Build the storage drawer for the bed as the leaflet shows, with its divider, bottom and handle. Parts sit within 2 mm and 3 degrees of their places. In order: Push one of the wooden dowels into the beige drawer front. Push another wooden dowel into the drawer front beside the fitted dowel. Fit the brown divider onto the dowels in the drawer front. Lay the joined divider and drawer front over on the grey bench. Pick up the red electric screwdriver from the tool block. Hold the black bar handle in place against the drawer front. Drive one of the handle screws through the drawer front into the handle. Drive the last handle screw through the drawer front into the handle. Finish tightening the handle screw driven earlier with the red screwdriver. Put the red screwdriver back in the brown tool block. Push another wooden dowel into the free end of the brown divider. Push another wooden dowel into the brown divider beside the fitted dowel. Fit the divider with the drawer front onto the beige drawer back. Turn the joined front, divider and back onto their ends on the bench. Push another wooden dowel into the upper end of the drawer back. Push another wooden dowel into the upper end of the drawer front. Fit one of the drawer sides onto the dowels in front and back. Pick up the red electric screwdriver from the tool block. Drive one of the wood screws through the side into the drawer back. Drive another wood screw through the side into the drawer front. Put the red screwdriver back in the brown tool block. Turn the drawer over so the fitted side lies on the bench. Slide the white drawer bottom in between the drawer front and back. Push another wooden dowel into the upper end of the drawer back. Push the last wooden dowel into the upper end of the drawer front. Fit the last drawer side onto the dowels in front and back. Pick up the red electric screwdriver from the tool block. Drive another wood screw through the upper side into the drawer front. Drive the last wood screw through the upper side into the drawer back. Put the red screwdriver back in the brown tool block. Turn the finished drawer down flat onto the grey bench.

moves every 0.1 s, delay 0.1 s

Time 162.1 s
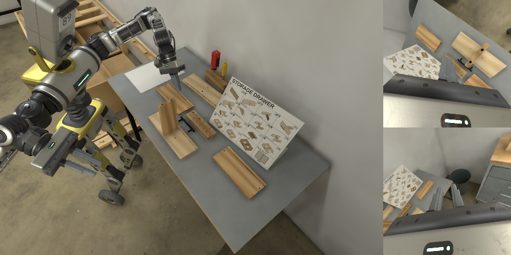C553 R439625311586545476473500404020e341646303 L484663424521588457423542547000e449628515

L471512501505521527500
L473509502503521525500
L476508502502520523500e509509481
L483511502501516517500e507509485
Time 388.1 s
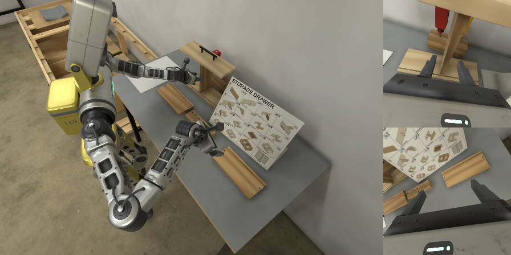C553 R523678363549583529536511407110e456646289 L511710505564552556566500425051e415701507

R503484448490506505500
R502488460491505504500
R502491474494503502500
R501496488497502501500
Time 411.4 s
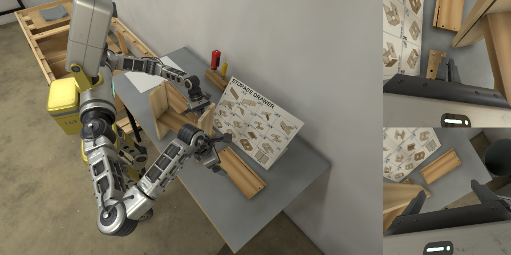C553 R524672344546588514529500404110e452646287 L514713423529581448415496447006e444684497

L479443499495507502500
L477443500496508502500
L474445500496509501500
L472447501497510500500
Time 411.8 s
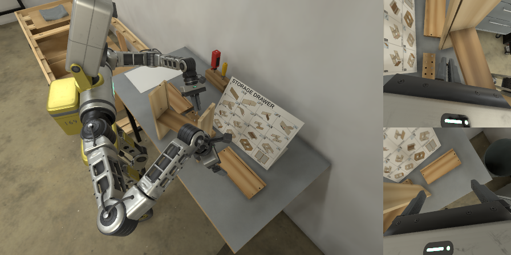C553 R524672344546588514529500404110e452646287 L504689423521578440410492458006e445675502

L469448501498511500500
L467449502499512500500
L464452503500514499500
L461454504501515498500
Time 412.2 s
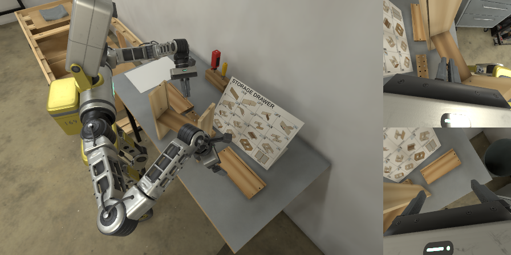C553 R524672344546588514529500404110e452646287 L492670424512576437405492471006e446669505

L457457506503516498500
L456462508505516497500
L457471509506515497500
L462481508506514497500
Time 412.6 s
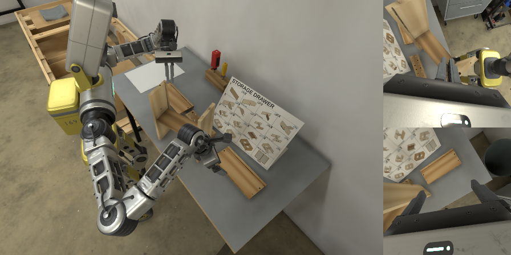C553 R524672344546588514529500404110e452646287 L472651427501580440400498496006e447657507

L474494506504510498500
L486505504502506499500
L495509502501502500500
L499508500
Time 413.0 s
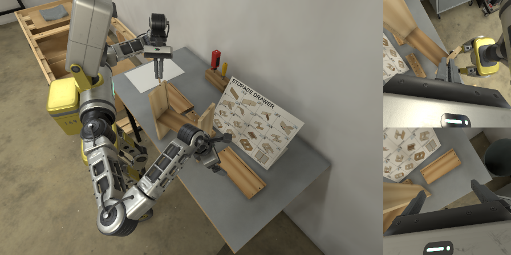C553 R524672344546588513529500404110e452646287 L464651430497583444400500506006e446656508

hold
hold
hold
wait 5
L500502499
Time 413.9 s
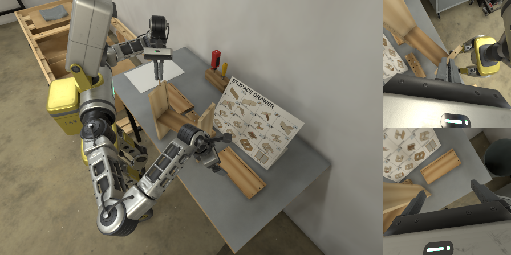C553 R524672344546588513529500404110e452646287 L464652429497583444400500506006e446657508

L500504499
L500507499
L500509499500500499500
L500511499
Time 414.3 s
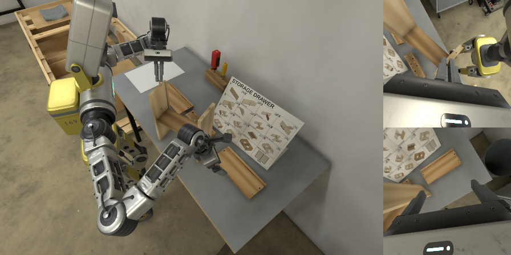C553 R524672344546588513529500404110e452646287 L464655429497583444400500506006e446658509

L500511499
L500513499
L500515498
L500516498
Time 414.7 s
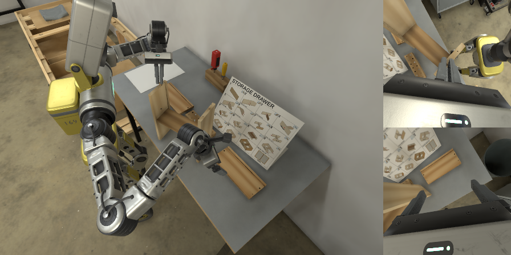C553 R524672344546588513529500404110e452646287 L464658429498582443400501505006e444661510

L500516498
L500515498
L500514498
hold
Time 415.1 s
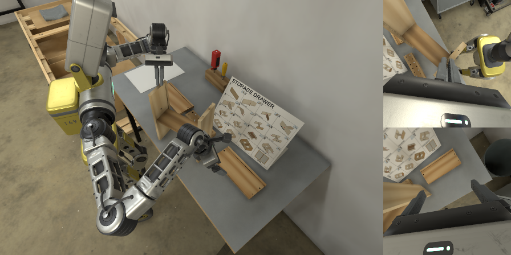C553 R524672344546588513529500404110e452646287 L464660429498582443400502505006e443662510

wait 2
R507506504501498501495 L500511499
R513514509502496501500e508498505 L500507499
R522526517502494502500e515497509 L500504498
R530534523503492502500 L500501498501501501514
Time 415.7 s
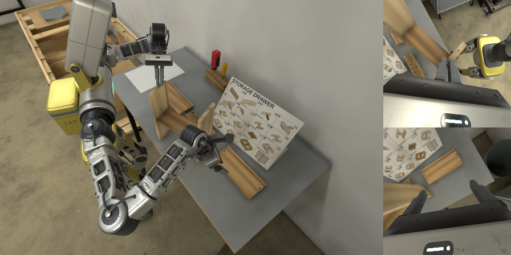C553 R527676347544588517533502405105e455645289 L464660429498582443400501505006e444662510

R535540526504491501500 L500500499
R537543527504491501500 L500499499501500500500
R537543528503492500500 L500495500
R538543528502493499500 L500490501
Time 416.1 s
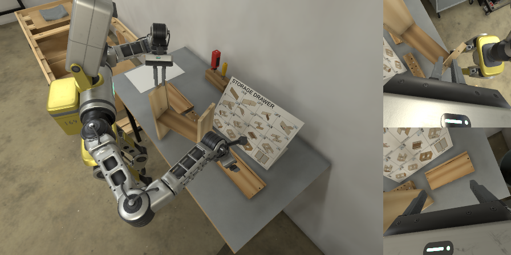C553 R542693358539588527544507411105e468648298 L464659429497583444400501506020e444661509

R538544527501493498500 L499484508496498500500
R539544527500494497500e530515535 L496481517492495499500
R538543528499494496500e529515539 L494484532487490498500
R538543527499494496500 L492489545482486498500
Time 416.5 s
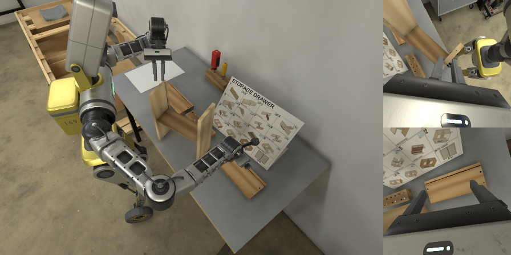C553 R559712370538587531553507415105e482654313 L463652434501578438400502500020e438662516

R536542525498495496500 L491493554481482498500e425525543
R531539522497496496500 L492495556482480497500
R520531514498497496500 L493496549486481498500
R511524507 L494497541490483499500e431499515
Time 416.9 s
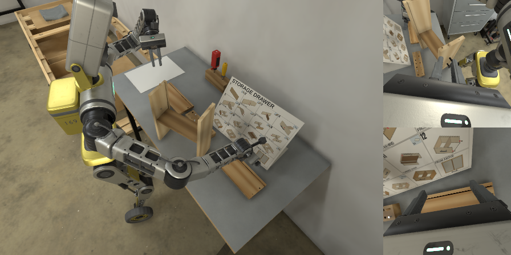C553 R572729380540586531559502420105e489663330 L460650456524559422404503473020e405670531

R506520502 L495497536493485499500e444500507
R503515502499500499500 L495498538494484498500e457512498
R501510501 L495498542494483499500e469523492
R500506500 L494499548495480499500
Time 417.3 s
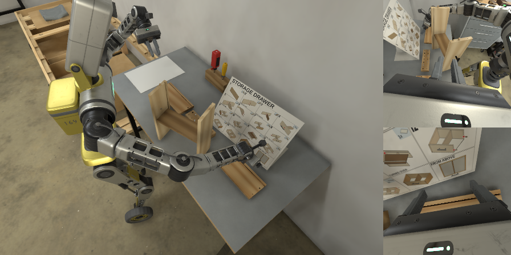C553 R575736381542586531560500420105e490667335 L457648473543549425413501450020e385674531

L493498556496477499500
R500501500 L492499561497475499500
L492499562499474500500
L493500552501478500500
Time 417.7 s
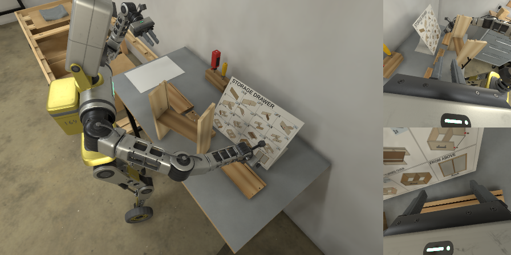C553 R575737381542585531560500420105e489668335 L454647497567544441434499425020e379684525

L495500538501485500500
L498501522501491501500
L500501510
hold
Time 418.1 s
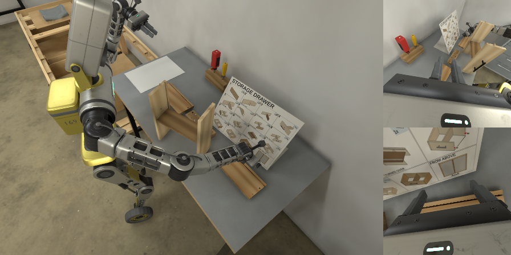C553 R575737381542585531560500420105e489668335 L452647510577546456450500413020e377685525

hold
hold
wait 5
R500503500
R499507499
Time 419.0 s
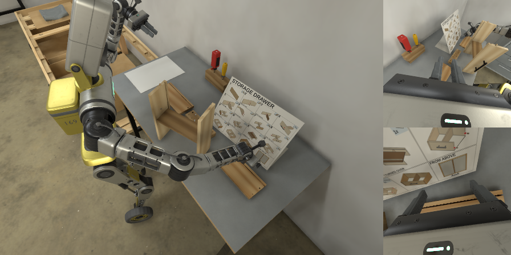C553 R575738381542585531560500420105e489668335 L452647511577546456451500413020e377685525

R499513498
R499517497
R498516498
R497513496
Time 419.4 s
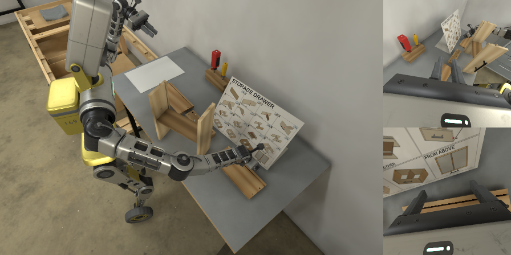C553 R574744380542586531560500420105e489671337 L452647511577546456451500413020e377685525

R493508492500500501500
R487504486499500503500
R479501478497500505500
R472502470494500506500e491487467
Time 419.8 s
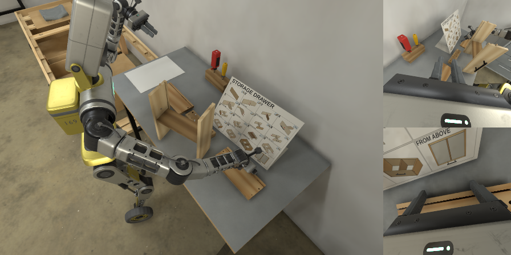C553 R569746375539587530560501420105e487671330 L452647511577546456451500413020e377685525

R468503464493500508500e490486467
R466502462494499509500e488487468
R466501463494499509500
R466502463494500509500
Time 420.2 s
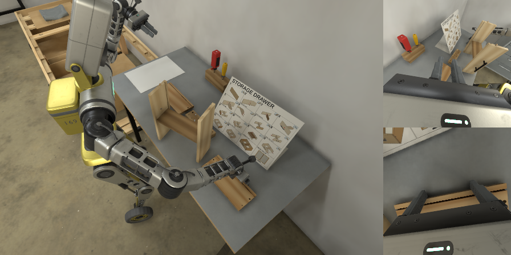C553 R555746359528594521560500420105e482665316 L452647511577546456450500413020e377685525

R467502464494500508500
R467501464494500508500
R467501464494500509500
R469501465494500509500
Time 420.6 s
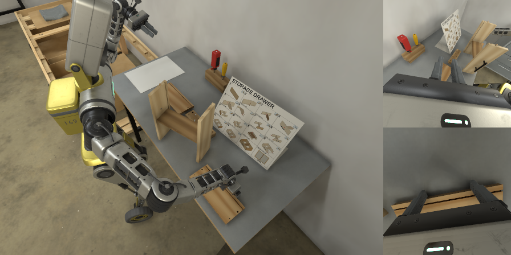C553 R541747344517598513560500420105e475662306 L452647511577546456450500413020e377685525

R472501470495500507500
R477501475496499506500
R485500484497500504500
R492500491498500502500
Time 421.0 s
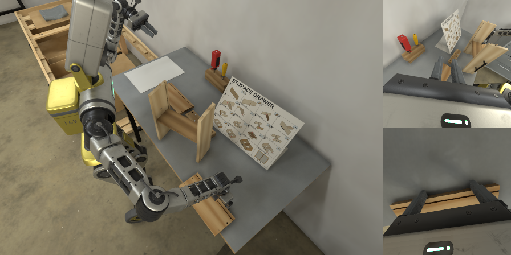C553 R531747333509599507560500420105e469660300 L452647511577546456450500413020e377685525

hold
hold
R502497502
R503493503e504495502
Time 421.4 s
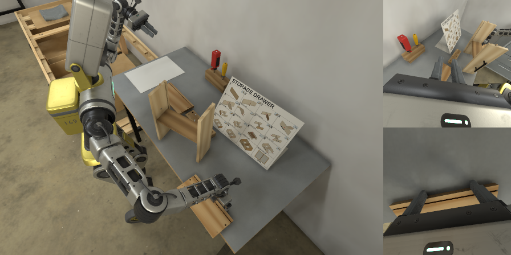C553 R531747332508600506560500420105e469660300 L452647511577546456451500413020e377685525

R504484503
R504477503
R503478502
R501483501
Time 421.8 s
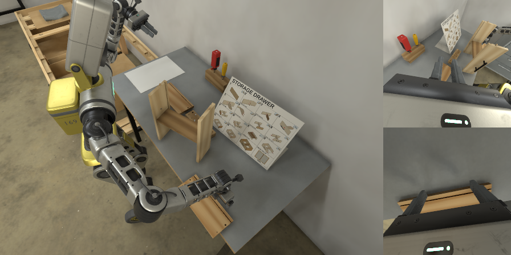C553 R532739334508600506560500420105e469656299 L452647511577546456450500413020e377685525

R500490500
hold
hold
hold
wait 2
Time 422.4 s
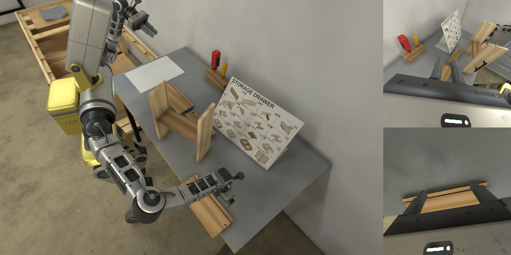C553 R532736334508600506560500420105e469656298 L452647511577546456451500413020e377685525

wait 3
R497496499496499499460
R492491496490497497460
R485486492482494494460
R480482490477492490475
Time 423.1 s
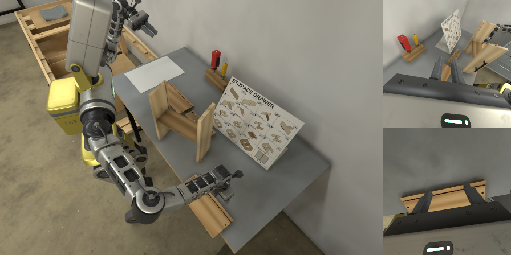C553 R530734332511599496562490422052e467654297 L452647511577546456451500413020e377685525

R477482489475491485500
R476484489475490482500
R476488490477490479500
R476491491481489478500
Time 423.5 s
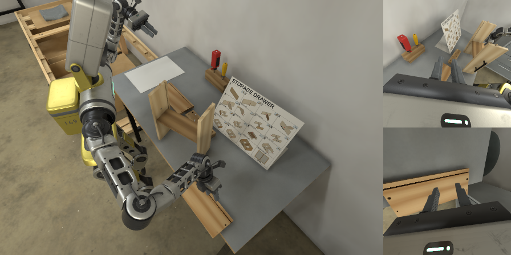C553 R520726328535587465564450442040e460653292 L452647511577546456450500413020e377685525

R477496493485489478500
R478499494488489478500
R480503495490489478500
R480506496491488478500
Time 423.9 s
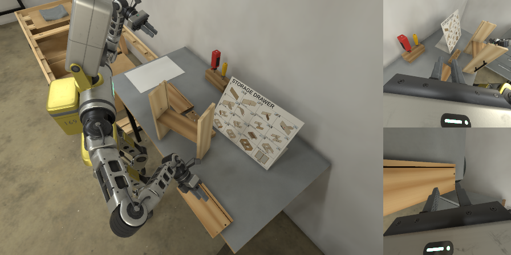C553 R510725325566561457550421465040e454656289 L452647511577546456450500413020e377685525

R478511497492487478500
R477516498492485477500
R475522499492482477500e501531507
R473527500492479477500e495539508
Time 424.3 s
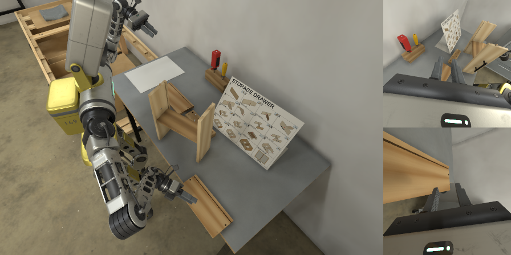C553 R500731323589531467526405483040e455665291 L452647511577546456450500413020e377685525

R474530500493478480500e492539509
R479531501493478485500e491535510
R492524502495484491500e491524507
R505515501497491495500e494512503
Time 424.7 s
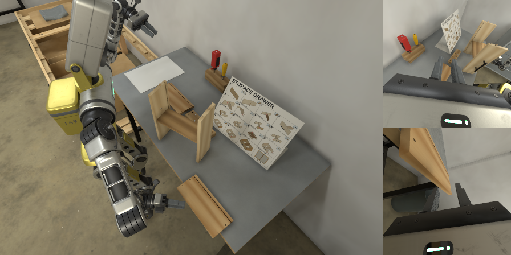C553 R490744323600503495503400498040e451680294 L452647511577546456450500413020e377685525

R511506500498496498500e498504501
R510502500
R506500500
hold
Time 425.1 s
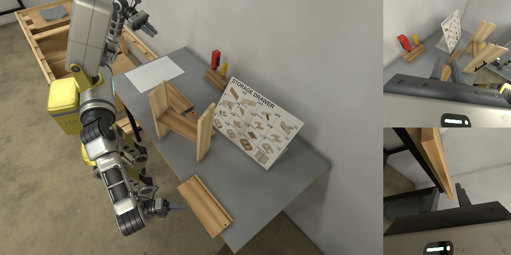C553 R494746323600500501500400500040e451681295 L452647511577546456451500413020e377685525

hold
hold
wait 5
R504500499
R508500499
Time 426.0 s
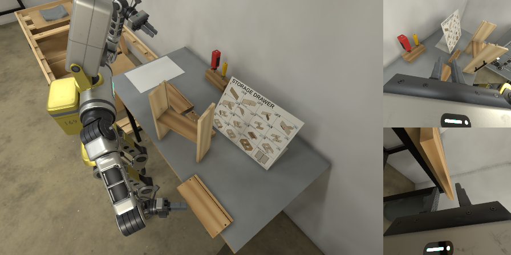C553 R494746323600500500500400500040e451681295 L452647511577546456451500413020e377685525

R515500499
R520501499500501500500
R522501498
R521501498
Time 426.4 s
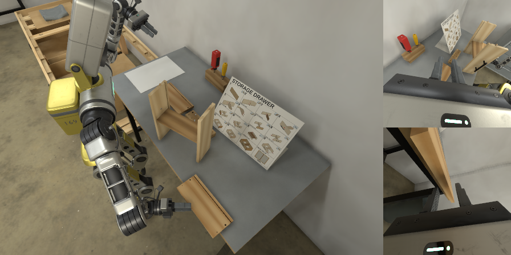C553 R501746323600500500500400500040e452680295 L452647511577546456451500413020e377685525

R517500498
R511500499500500500460
R505500500
hold
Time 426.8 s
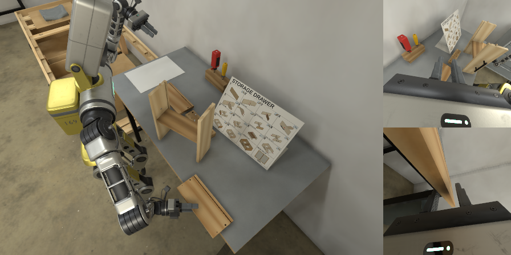C553 R508746322600500499500400500040e453679295 L452647511577546456451500413020e377685525

hold
R500500500
hold
R500499500
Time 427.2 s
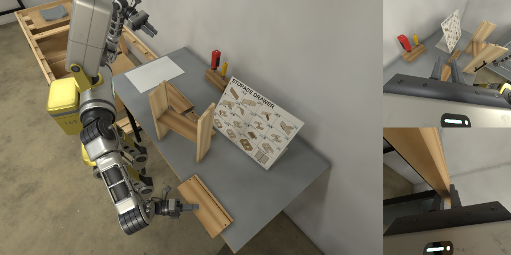C553 R508746322600500500500400500015e453680295 L452647511577546456451500413020e377685525

R500495500
R500489501501500499500
R499478505504500497500
R498468511507499494500
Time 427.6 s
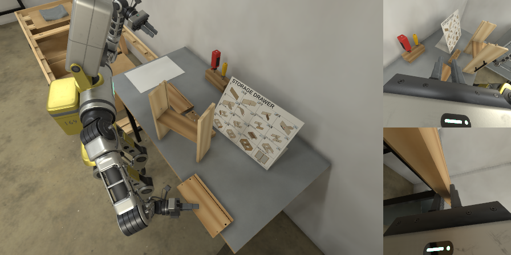C553 R507742323600499499499400498015e453677294 L452647511577546456451500413020e377685525

R497459520513498489500
R495455529518497484500
R493452536522495481500e506506506
R492452539523493480500
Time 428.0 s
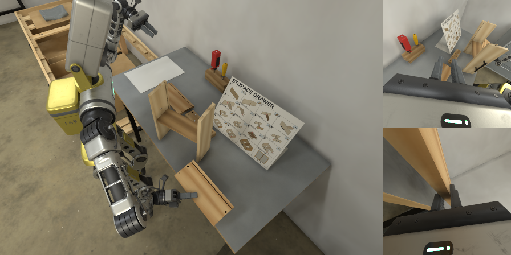C553 R505723334598479501480406473015e453675293 L452647511577546456451500413020e377685525

R493451540523491480500e503512507
R493451540521489480500e495514504
R494450538519487481500e496511504
R496449536517485482500
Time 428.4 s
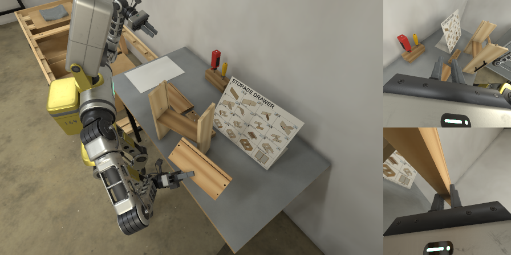C553 R502702351587451505463428442015e453680296 L452647511577546456450500413020e377685525

R498448534516483485500
R500447532514481487500
R503446529513479490500
R507446526511477493500
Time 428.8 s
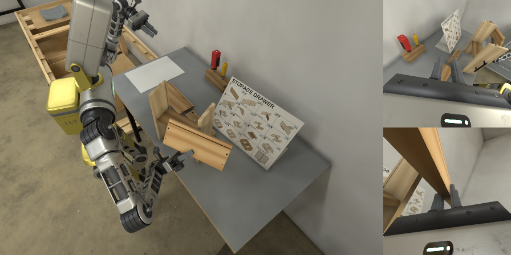C553 R502680365574434514470450419015e456678296 L452647511577546456451500413020e377685525

R510445523510476498500
R512446520510475503500
R514449516509473508500
R516453513509473511500
